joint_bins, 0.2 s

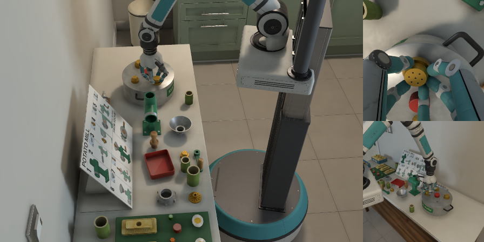R joints -3 42 110 -4 31 18, 539 18 131, -5 -4 -100, 98 -20 -4, 27, tips 0 -37 146, 21 -6 146, 8 9 146, -9 13 147, -29 -8 146. Torso joints 835. Base. Camera 154 1493 1380, 12 -70 -71, -98 -18 1

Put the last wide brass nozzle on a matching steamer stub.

133 129 126 137 131 199 21 128 128 128 128 128 128 128 128 128 128 128 128 128 128 128 128 128 128 128
